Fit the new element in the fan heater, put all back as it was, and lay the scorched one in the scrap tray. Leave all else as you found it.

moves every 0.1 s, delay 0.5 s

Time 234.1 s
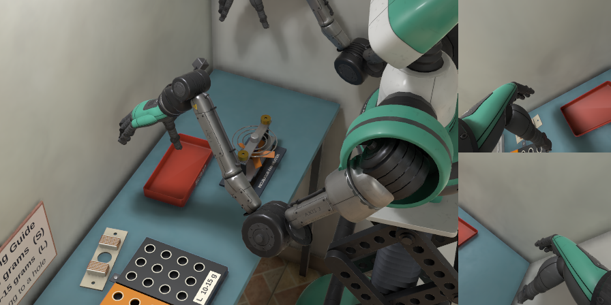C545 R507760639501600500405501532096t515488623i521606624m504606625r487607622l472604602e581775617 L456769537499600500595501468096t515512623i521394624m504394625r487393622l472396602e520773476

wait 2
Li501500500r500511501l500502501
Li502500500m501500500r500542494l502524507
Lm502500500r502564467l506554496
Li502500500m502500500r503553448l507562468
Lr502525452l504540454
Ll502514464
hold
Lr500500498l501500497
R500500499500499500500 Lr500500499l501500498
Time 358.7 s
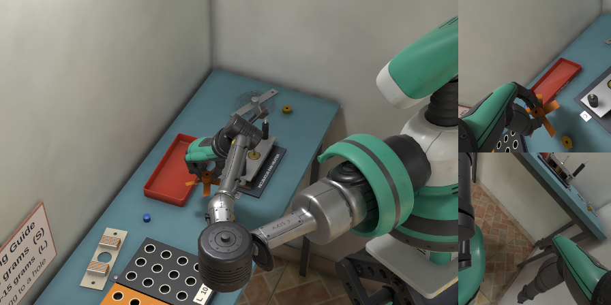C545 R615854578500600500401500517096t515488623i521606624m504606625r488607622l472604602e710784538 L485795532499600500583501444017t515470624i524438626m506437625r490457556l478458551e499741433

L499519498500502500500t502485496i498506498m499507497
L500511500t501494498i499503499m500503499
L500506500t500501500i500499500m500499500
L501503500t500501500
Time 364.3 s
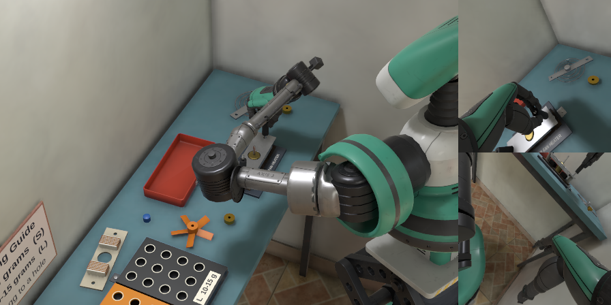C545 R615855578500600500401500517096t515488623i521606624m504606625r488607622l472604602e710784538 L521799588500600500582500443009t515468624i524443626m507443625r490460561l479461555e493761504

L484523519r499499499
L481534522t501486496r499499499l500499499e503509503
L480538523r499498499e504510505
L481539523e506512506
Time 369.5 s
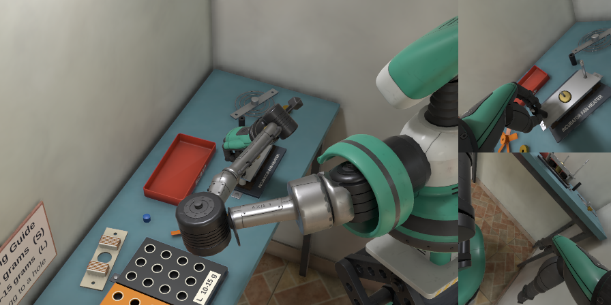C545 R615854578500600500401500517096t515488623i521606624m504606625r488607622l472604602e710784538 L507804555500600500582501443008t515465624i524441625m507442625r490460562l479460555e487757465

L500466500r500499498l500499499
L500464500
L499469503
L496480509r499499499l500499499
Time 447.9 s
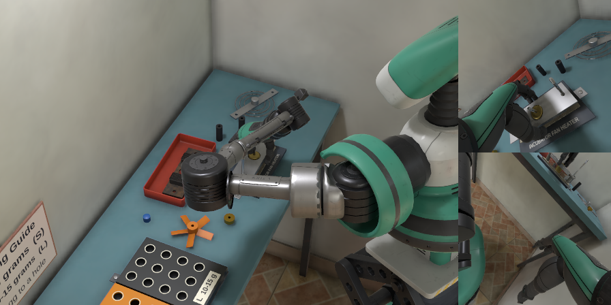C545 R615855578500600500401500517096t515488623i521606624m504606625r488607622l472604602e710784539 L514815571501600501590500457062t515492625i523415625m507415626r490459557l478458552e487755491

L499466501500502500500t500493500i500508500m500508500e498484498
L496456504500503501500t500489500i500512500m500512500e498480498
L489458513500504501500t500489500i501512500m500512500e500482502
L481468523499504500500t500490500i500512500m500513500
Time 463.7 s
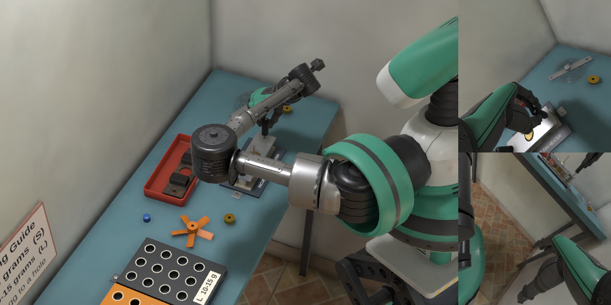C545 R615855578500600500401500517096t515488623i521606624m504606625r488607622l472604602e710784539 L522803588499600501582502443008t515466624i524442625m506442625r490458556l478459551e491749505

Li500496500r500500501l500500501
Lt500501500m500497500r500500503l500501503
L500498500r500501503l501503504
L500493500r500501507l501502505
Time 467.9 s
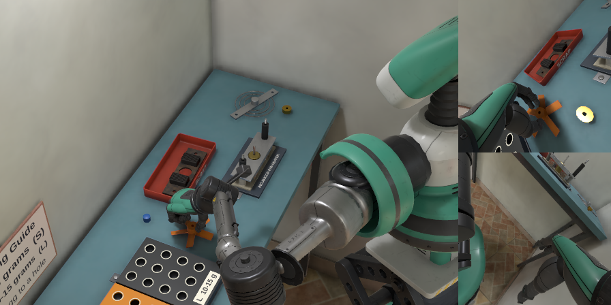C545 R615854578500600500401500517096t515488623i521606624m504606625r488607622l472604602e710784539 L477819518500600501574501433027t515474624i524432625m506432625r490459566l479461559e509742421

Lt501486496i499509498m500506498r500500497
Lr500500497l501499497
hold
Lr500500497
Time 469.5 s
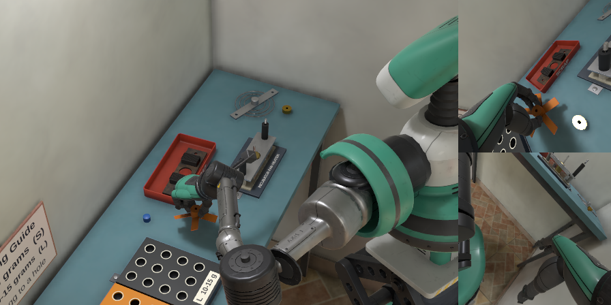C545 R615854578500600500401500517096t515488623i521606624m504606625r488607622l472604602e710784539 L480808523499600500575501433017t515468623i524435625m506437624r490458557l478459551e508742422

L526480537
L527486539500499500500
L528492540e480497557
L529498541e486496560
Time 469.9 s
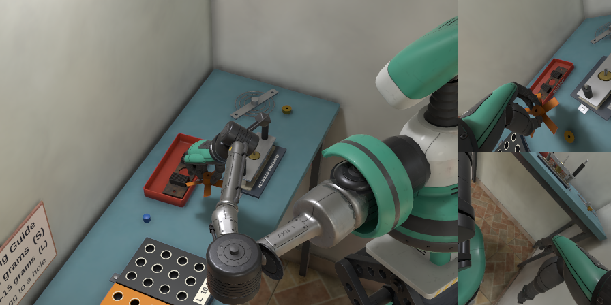C545 R615854578500600500401500517096t515488623i521606624m504606625r488607622l472604602e710785539 L488792534499600500576501434017t515468623i524435625m506437624r489457556l478458551e501744430

L529504541e491497558
L528510539
L522516531501499500500
L515522521
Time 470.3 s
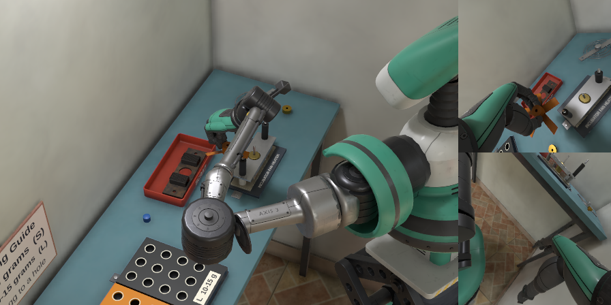C545 R615854578500600500401500517096t515488623i521606624m504606625r488607622l472604602e710784539 L498785548499600500576501435017t515468623i524435625m506437624r489457556l478458551e489744451

L508524511
L503524503
L500518499
L499510499
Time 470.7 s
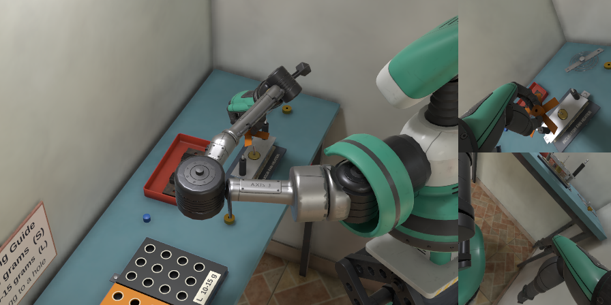C545 R615855578500600500401500517096t515488623i521606624m504606625r488607622l472604602e710784539 L512787567499600500576501435017t515468623i524435625m506437624r489457556l478458551e485743476

L500504500
hold
hold
hold
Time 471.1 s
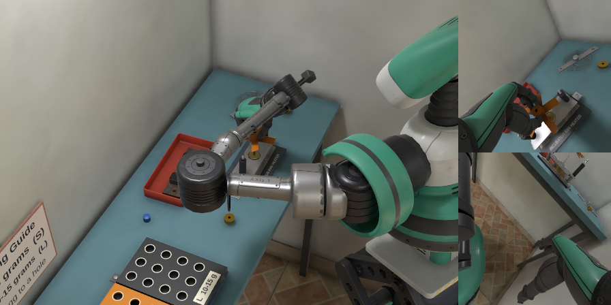C545 R615854578500600500401500517096t515488623i521606624m504606625r488607622l472604602e710784539 L515797572500600500577501436017t515468623i524435625m506437624r489457556l478458551e486748484

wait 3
L500504498501500499500
L500507497502500499500
L500508498
L500508499
hold
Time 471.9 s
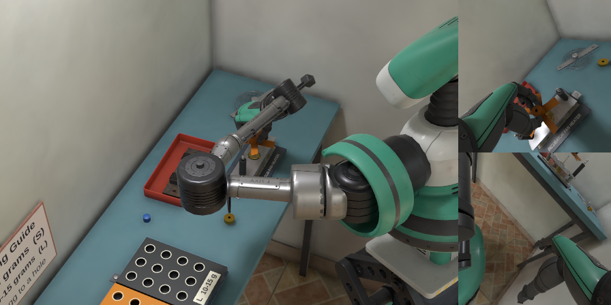C545 R615854578500600500401500517096t515488623i521606624m504606625r488607622l472604602e710784539 L514799572500600501577501436017t515468623i524435625m506437624r489457556l478458551e486749484

hold
hold
hold
hold
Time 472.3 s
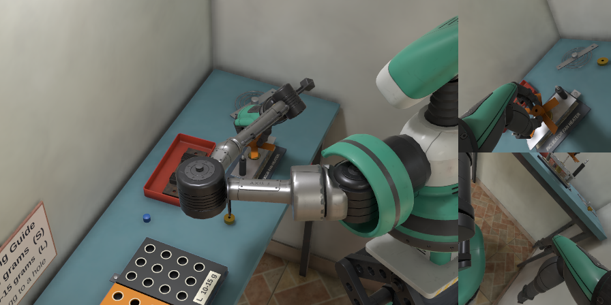C545 R615854578500600500401500517096t515488623i521606624m504606625r488607622l472604602e710784539 L514801571500600503577501436017t515468623i524435625m506437624r489457556l478458551e486750482

L500504500
L500509500
L500512500e500501501
L500514500t500491498i499507498m500504499
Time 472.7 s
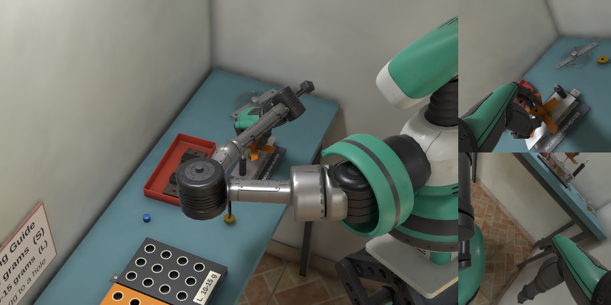C545 R615854578500600500401500517096t515488623i521606624m504606625r488607622l472604602e710784539 L514803571500600503577501436017t515468623i524435625m506436624r489457556l478458551e486751482

L500511500t500497499i500502499m500501499
L500508500t500501500i500499500m500499500
Lt500501500i500498500
Lt500501500i500498500m500498500
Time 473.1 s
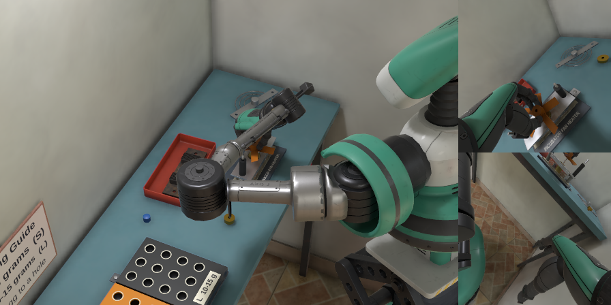C545 R615854578500600500401500517096t515488623i521606624m504606625r488607622l472604602e710784539 L514805571500600502577501436017t515468623i524435625m506436624r489457556l478458551e486751482

Lt500501500i500498500m500498500
Lm500498500
Lm500499500
hold
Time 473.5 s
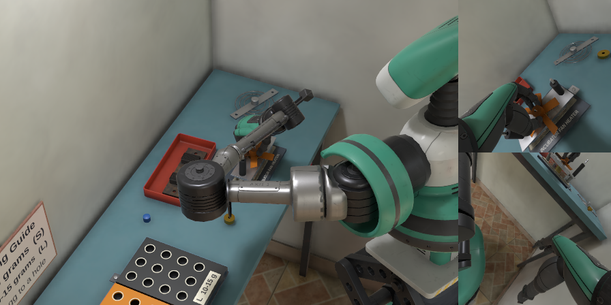C545 R615854578500600500401500517096t515488623i521606624m504606625r488607622l472604602e710784539 L514809571500600503577501436019t514470624i524435625m506436624r489457556l478458551e486752483

L500499500m500501500
L500496500t501501500
L500490500t501502500m500499500r500502504l500501501
L500482500t501503501m500498501r500501503l501502505
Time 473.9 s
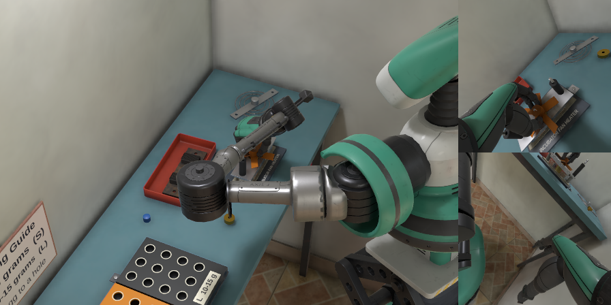C545 R615855578500600500401500517096t515488623i521606624m504606625r488607622l472604602e710784539 L514810571500600503577501436022t514471624i524433625m506434624r489457556l478458551e486753483

L499474499t500499501i499502500m500501501r501502509l501502509
L493467495500501500500t500499500i499501500m500500501l501501507
L485465490500502500500t501492498i499504499m500504499r500501504l500500503
L472475481500503500500t500499500i500500501m500501500r500500502l500500501
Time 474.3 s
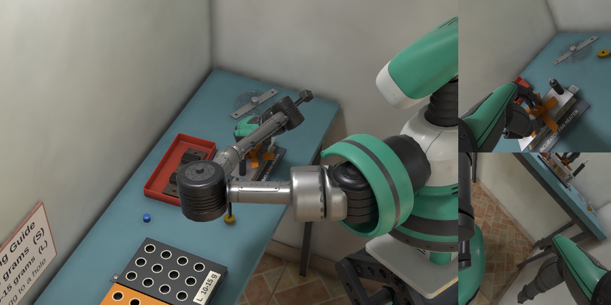C545 R615854578500600500401500517096t515488623i521606624m504606625r488607622l472604602e710784539 L514809571500600503577501436023t514471624i524432625m506434624r489457556l478458551e486752483

L460488474499503500500t500494499i500503500m500503499r499500500e502491450
L455498470499503500500t500490498i500505499m500505499r500500497l500500498
L455504469500503500500t499500500i500502499m500501500r500500501l500500501
L456509470500503500500t500505501i500499500m500499501
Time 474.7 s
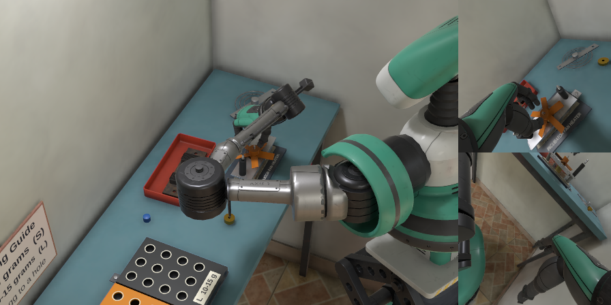C545 R615855578500600500401500517096t515488623i521606624m504606625r488607622l472604602e710784539 L514801571500600503577501436024t515473625i524433625m506433625r490460563l479461557e485749480

L456511470499503501500r500500502
L455512470499503501500
L456514471500503500500
L457516471500502500500
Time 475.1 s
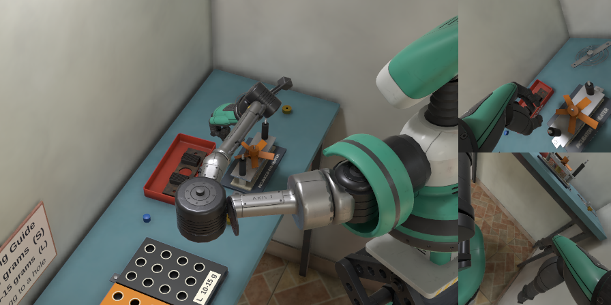C545 R615854578500600500401500517096t515488623i521606624m504606625r488607622l472604602e710784539 L498792560500600502574501432014t515466623i523436625m506437624r490460565l478461559e487745461

L458518471500502500500
L458521472500503501500
L460523474500503501500
L467527478499503500500
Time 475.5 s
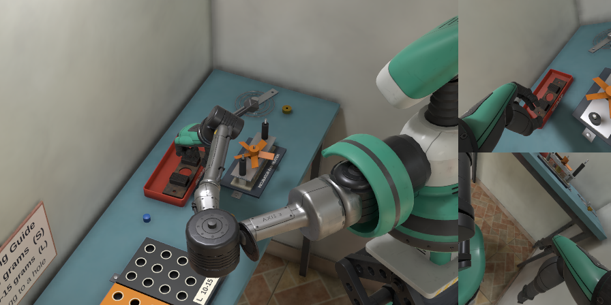C545 R615854578500600500401500517096t515488623i521606624m504606625r488607622l472604602e710784539 L478797547500600501570501429019t515470624i523436625m506436625r490460566l478461560e493745443

L476530483
L488524491500501501500
L497515498
L500508500
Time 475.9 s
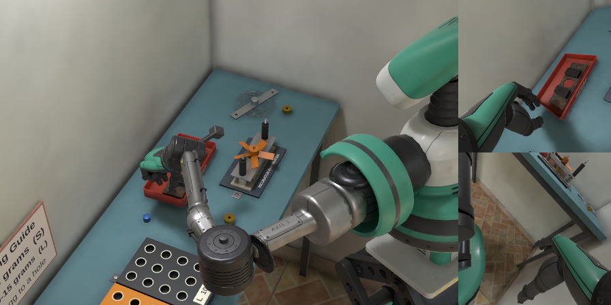C545 R615854578500600500401500517096t515488623i521606624m504606625r488607622l472604602e710784539 L460805534500600501567501426019t515470624i523436625m506436625r490460566l478461560e498744434

hold
L500499500500500500500
hold
hold
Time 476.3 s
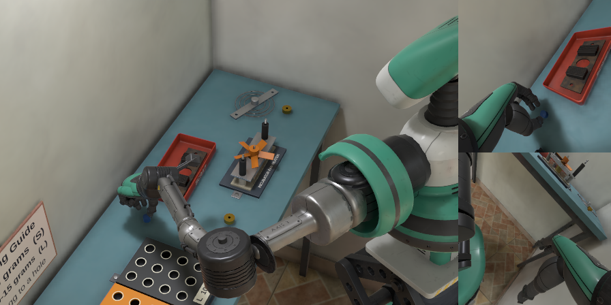C545 R615854578500600500401500517096t515488623i521606624m504606625r488607622l472604602e710784539 L449816527500600500565500424019t515470624i523436625m506436625r490460566l478461560e498745434

hold
L500503501
L500507501
L500509501
L500509500t500498500i500502500m500503500
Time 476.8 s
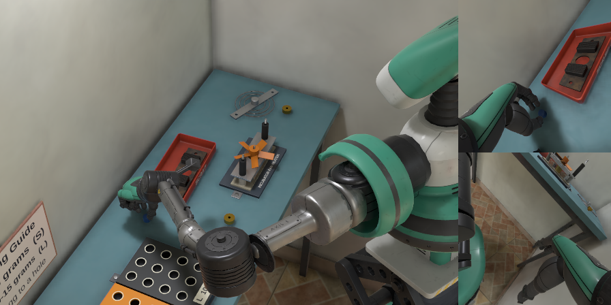C545 R615854578500600500401500517096t515488623i521606624m504606625r488607622l472604602e710784539 L449818527499600500564500424019t515470624i523436625m506436625r490460566l478461560e498745434

L500509500t500495500i500504500m500505500
L500507500m500505500
Lt500496500i500504500m500505500
L500501500t500501500i500499500m500501500
Lt500495498i500502499m500502498l501500499
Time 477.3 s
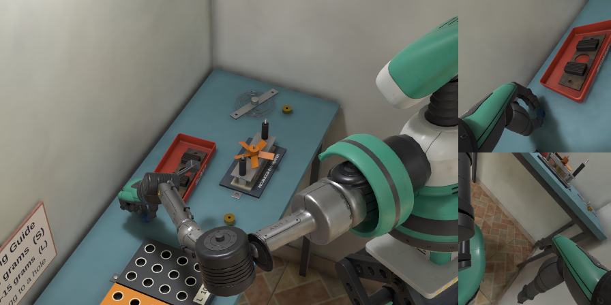C545 R615854578500600500401500517096t515488623i521606624m504606625r488607622l472604602e710784539 L449821527499600500565500424019t515470624i523436625m506436625r490460566l478461560e497745435

Lt501489497i499504499m500504498r500500497l501500497
Lt501486495i499506498m500506497
Lt501487496r500500497
Li499507498m499507497r500500497l501500497
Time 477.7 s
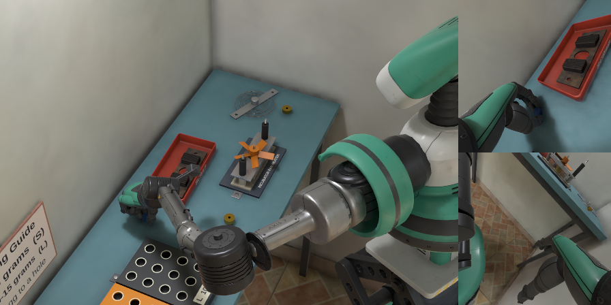C545 R615854578500600500401500517096t515488623i521606624m504606625r488607622l472604602e710784539 L449823527499600500565500424012t515467624i524439625m506440626r490460566l478461560e497746436

hold
L501499500r500500497
L504494502m500506498r500500497l500500498
L508488505
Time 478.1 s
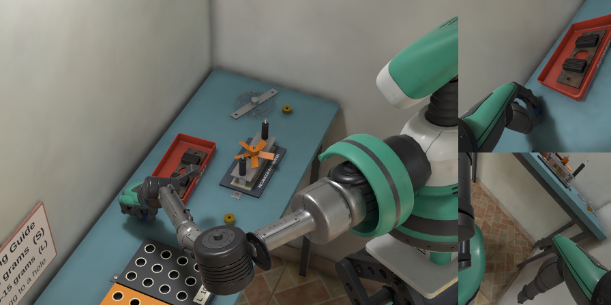C545 R615854578500600500401500517096t515488623i521606624m504606625r488607622l472604602e710784539 L449823527499600500565500424010t516465624i524439625m507441625r490460564l479461558e497746436

L515477511m500505498r500499497l500500498
L522469516
L528466519
L533468522r500499499l500499499
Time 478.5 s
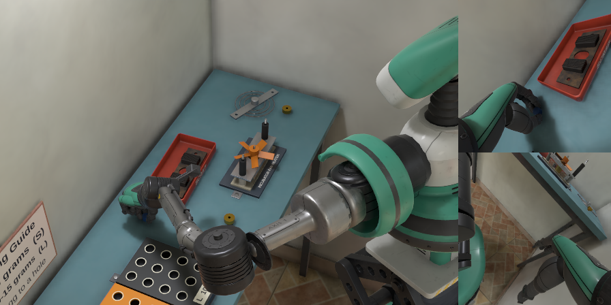C545 R615854578500600500401500517096t515488623i521606624m504606625r488607622l472604602e710784539 L449823527499600500565500424009t516465624i524440625m506442625r490460561l479461555e497746436

L536472524
L538476526
L539480527r499499499l500499499
L541484528
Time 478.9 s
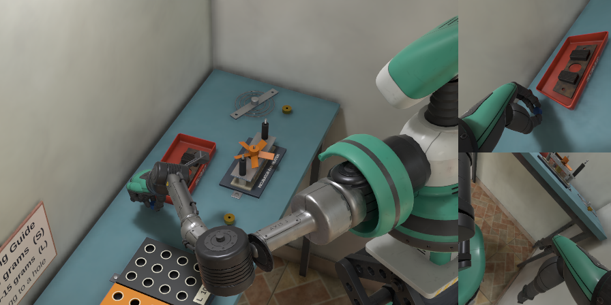C545 R615854578500600500401500517096t515488623i521606624m504606625r488607622l472604602e710784539 L455814532499600500565501424009t516465624i524440625m506442625r490460558l479461553e498745435

L541487528e486502528
L542489528r500498499l500499500e486499533
L542491529e487500539
L543495529e488500543
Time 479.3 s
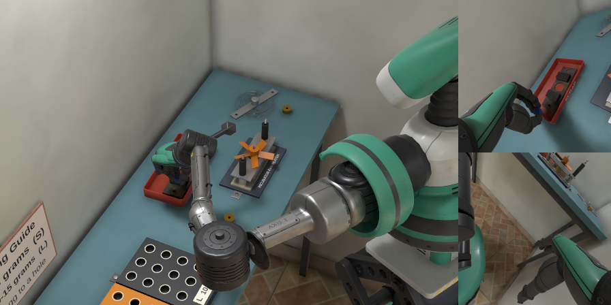C545 R615854578500600500401500517096t515488623i521606624m504606625r488607622l472604602e710784539 L470802542499600500565501424009t515465624i524440625m506442625r490459557l479460552e495745438

L543499529
L542502528
L535507524
L527513518
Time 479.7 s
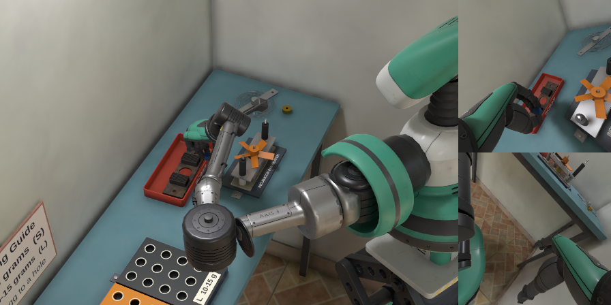C545 R615854578500600500401500517096t515488623i521606624m504606625r488607622l472604602e710784539 L488796554499600501565501424009t515465624i524440625m506442625r490458556l478459551e490746450

L515514509
L505511503
L500506500
hold
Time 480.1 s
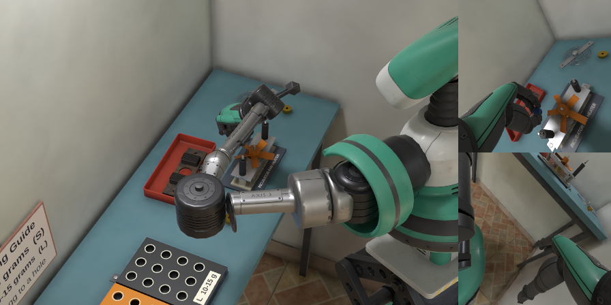C545 R615854578500600500401500517096t515488623i521606624m504606625r488607622l472604602e710784539 L507795567499600500565501424009t515465624i524440625m506442625r490457556l478458551e485746470

hold
hold
hold
hold
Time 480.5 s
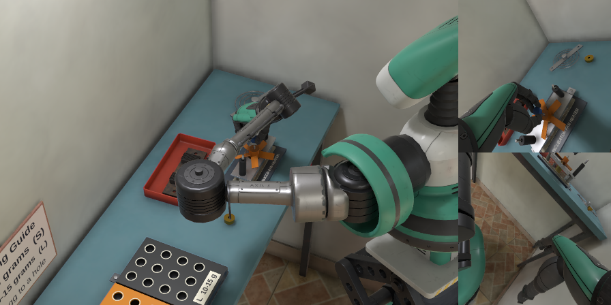C545 R615854578500600500401500517096t515488623i521606624m504606625r488607622l472604602e710784539 L514800572499600500565501424009t515465624i524440625m506442625r490457556l478458551e485749479

hold
L501504499
L502508498
L501509498
L500508499
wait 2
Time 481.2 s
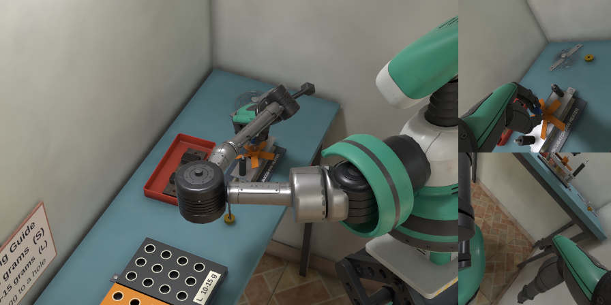C545 R615854578500600500401500517096t515488623i521606624m504606625r488607622l472604602e710784539 L514801571500600500565501424009t515465624i524440625m506442625r490457556l478458551e485749479

hold
hold
Lt500489497
hold
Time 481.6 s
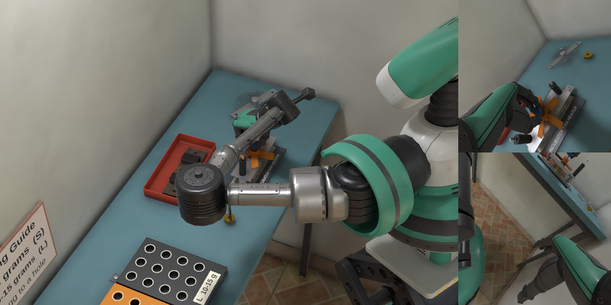C545 R615854578500600500401500517096t515488623i521606624m504606625r488607622l472604602e710784539 L515804571500600501565501424009t516465624i524440625m506442625r490457556l478458551e485751479

hold
L500502499t500494498i499504499m500503499
L500505499t501500500i500499500m500501500e500498501
Lt500501500m500499500
Lt500502500i500498500m500498500
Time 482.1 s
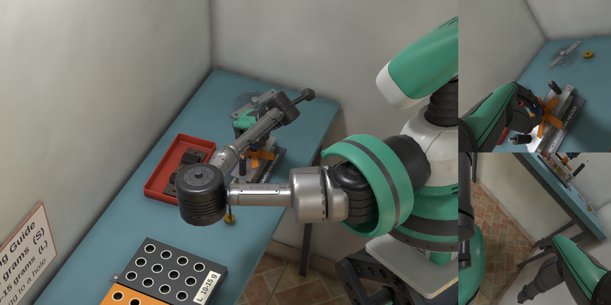C545 R615854578500600500401500517096t515488623i521606624m504606625r488607622l472604602e710784539 L515805571500600500565501424009t515465624i524440625m506442625r490457556l478458551e485751479

Lt500502500i500498500m500497500
Lt500502500i500498500
Li500498500m500498500
Li500499500
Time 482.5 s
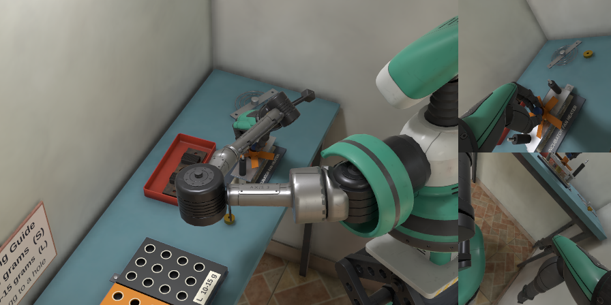C545 R615855578500600500401500517096t515488623i521606624m504606625r488607622l472604602e710784539 L515806571500600500565501424010t515465624i524439625m506442625r490457556l478458551e485751479

L500499500i500501500
L500495500i500501500
L500490501m500498500r500501502l500501501
L497487504t500501500r500504504l501502505
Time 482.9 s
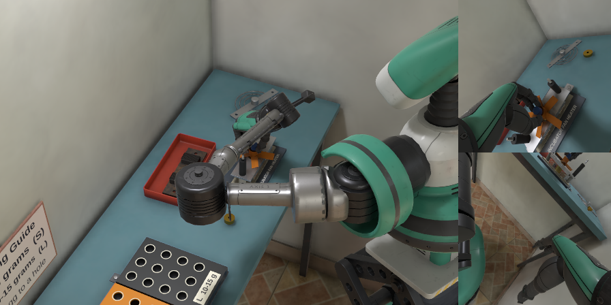C545 R615854578500600500401500517096t515488623i521606624m504606625r488607622l472604602e710784539 L515806571500600500565501424015t515468624i524437625m506439625r490457556l478458551e485750479

L494487508t500502500i500499500r500501505l500501503
L493491510r500501503l501501506
L493497510r500500506l501501504
L495500506
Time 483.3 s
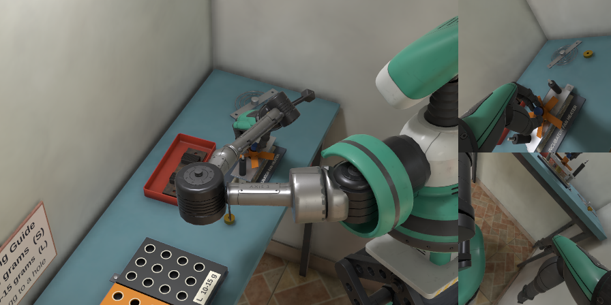C545 R615854578500600500401500517096t515488623i521606624m504606625r488607622l472604602e710784539 L515805571500600500565501424016t515468624i524437625m506438625r490457556l478458551e485750479

Lr500501505
Lr500500502l500500501
hold
Ll500500501
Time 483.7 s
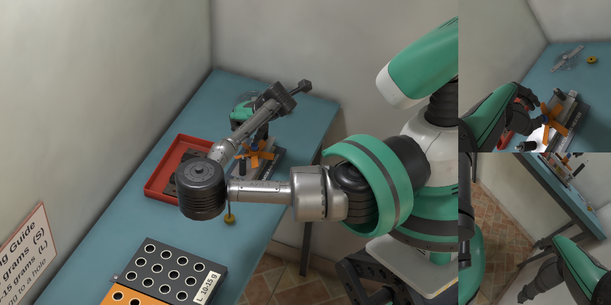C545 R615854578500600500401500517096t515488623i521606624m504606625r488607622l472604602e710784539 L512800574500600500565501424019t515470624i524436625m506436625r490459560l478460556e485749480

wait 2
L501501499
L501503499
L500504500
L500504500
L500504500
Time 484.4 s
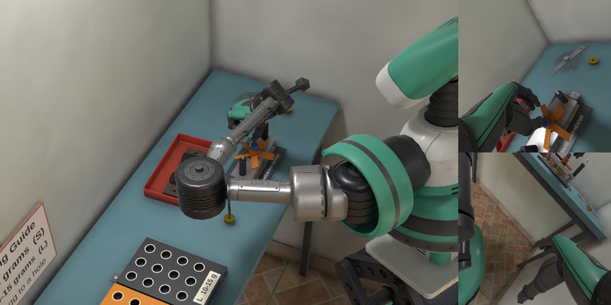C545 R615854578500600500401500517096t515488623i521606624m504606625r488607622l472604602e710784539 L511800575500600500565501424019t515470624i524436625m506436625r490460566l479461559e485749481

L500506500
L500508500t500501501
L499510500
L499511500
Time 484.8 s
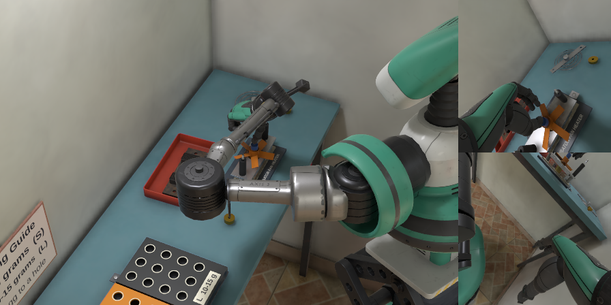C545 R615854578500600500401500517096t515488623i521606624m504606625r488607622l472604602e710784539 L511802575500600500565501424019t515470624i524436625m506436625r490460566l479461560e485749481

L499512499t500502501
Lt501502501
hold
Lt501503501
